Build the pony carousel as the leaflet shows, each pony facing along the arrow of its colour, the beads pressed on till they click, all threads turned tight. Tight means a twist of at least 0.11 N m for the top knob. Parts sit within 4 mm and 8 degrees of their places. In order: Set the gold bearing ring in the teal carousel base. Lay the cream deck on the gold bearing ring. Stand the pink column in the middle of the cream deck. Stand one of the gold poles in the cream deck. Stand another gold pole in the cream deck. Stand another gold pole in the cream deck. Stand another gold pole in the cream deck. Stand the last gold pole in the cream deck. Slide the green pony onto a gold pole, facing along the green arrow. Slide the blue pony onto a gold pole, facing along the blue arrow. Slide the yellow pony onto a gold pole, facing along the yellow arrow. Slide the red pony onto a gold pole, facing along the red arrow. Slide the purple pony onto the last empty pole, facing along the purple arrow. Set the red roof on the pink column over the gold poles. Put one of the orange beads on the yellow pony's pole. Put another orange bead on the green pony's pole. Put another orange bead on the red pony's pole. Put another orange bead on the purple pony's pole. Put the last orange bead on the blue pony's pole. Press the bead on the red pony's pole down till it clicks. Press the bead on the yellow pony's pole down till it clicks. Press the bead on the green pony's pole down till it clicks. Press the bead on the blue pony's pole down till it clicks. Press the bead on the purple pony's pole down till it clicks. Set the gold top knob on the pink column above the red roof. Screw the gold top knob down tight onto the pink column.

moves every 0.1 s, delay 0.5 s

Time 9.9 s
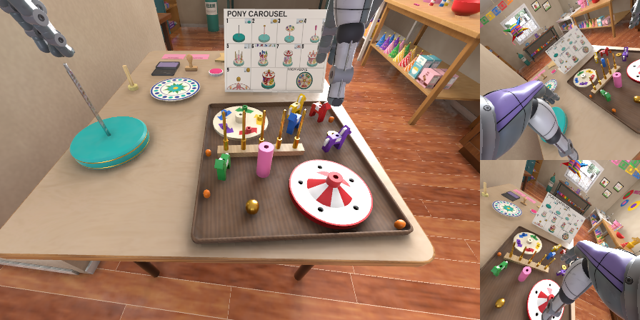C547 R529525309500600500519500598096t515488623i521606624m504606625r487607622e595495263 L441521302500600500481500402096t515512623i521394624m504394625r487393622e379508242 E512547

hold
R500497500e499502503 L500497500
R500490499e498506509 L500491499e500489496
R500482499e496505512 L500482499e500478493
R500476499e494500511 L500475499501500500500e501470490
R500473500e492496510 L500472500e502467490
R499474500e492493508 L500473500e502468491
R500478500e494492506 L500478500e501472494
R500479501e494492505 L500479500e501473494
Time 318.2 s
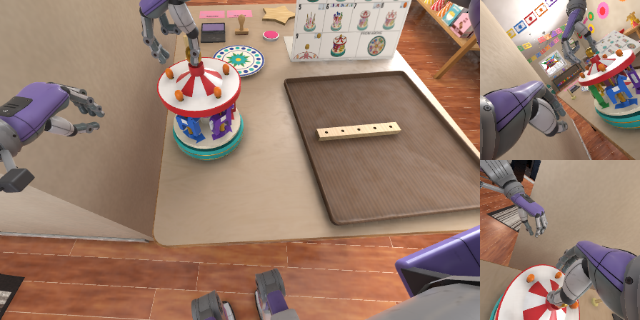C560 R468556340500600500402500519049t518513625i524577626m506577625r490540566e563511316 L427574315509587549485550415010t515466625i521440626m504441625r488440622e382540205 E482559

R515502511t490495500
R517502506t494492500
R517501499t498491501
R514500493t502493501
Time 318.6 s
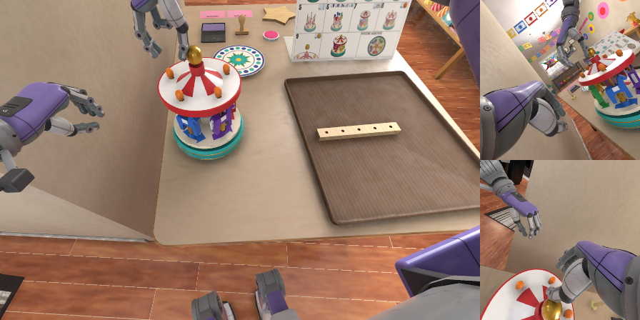C560 R465556345500600500402500519039t519523624i524577626m506577625r490540566e559511316 L427574315509587549485550415010t515466625i521440626m504441625r488440622e383540205 E482559

R509500489t505498501
R504500486t505501500
R499500486t505502500
R493499487t505503500e498492499
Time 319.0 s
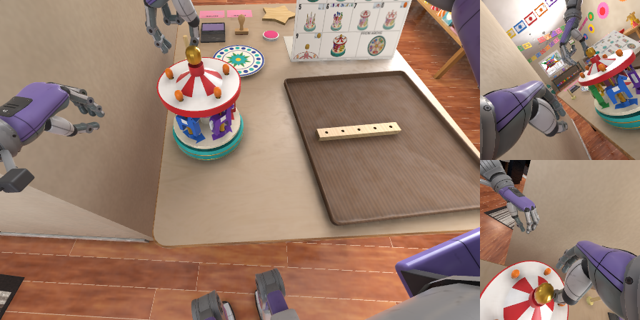C560 R471556348500600500402500519045t509517623i524577626m506577625r490540566e563513316 L427574315509587549485550415010t515466625i521440626m504441625r488440622e382540205 E482559

R488500490t505505500e491493501
R484499494t504507500
R484500502t502508500
R486500508t500509500
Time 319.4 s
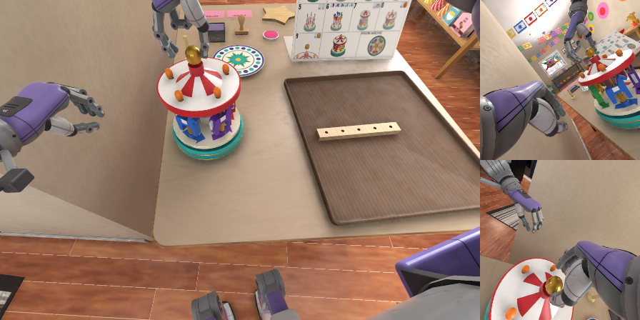C560 R474556343500600500402500518050t512513624i524577626m506577625r490540566e567512315 L427574315509587549485550415010t515466625i521440626m504441625r488440622e382540205 E482559

R490500513t497508500
R495500516t495505499
R502501517t493502499
R508501515t492498500
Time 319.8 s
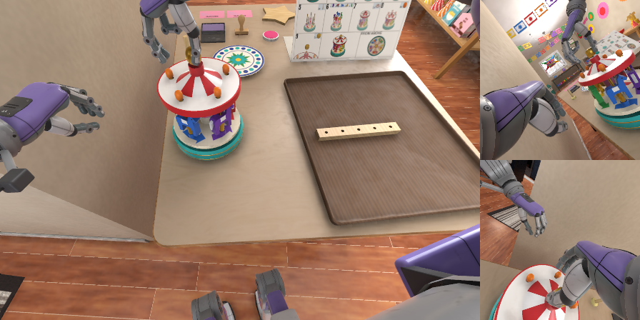C560 R468556340500600500402500518049t519513625i524577626m506577625r490540566e563511315 L427574315509587549485550415010t515466625i521440626m504441625r488440622e382540205 E482559

R513501511t492494501
R516501506t494491501
R517501499t497489501
R515501494t500489501
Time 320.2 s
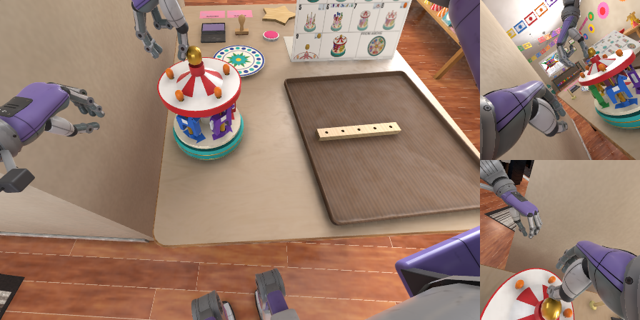C560 R466556345500600500402500519038t520525623i524577626m506577625r490540566e559512316 L427574315509587549485550415010t515466625i521440626m504441625r488440622e383540205 E482559

R510501489t502491500
R504500486t503495500e509494497
R498500486t504500500e504494498
R493500487t504503500
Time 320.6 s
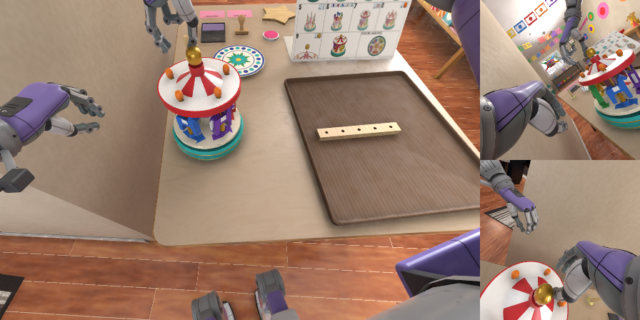C560 R471556348500600500402500518042t510520624i524577626m506577625r490540566e563513316 L427574315509587549485550415010t515466625i521440626m504441625r488440622e382540205 E482559

R489500491t503505500
R485499495t503507500
R484499502t501508500
R486500508t499509500
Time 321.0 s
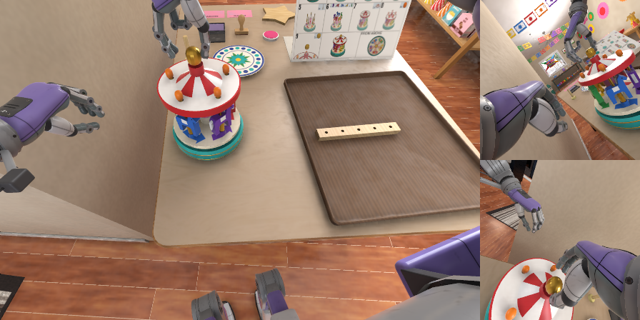C560 R473556343500600500402500518051t513511624i524577626m506577625r490540566e567512315 L427574315509587549485550415010t515466625i521440626m504441625r488440622e382540205 E482559

R490500513t497509499
R495500516t494507499
R502500518t491504499
R508501516t491500500
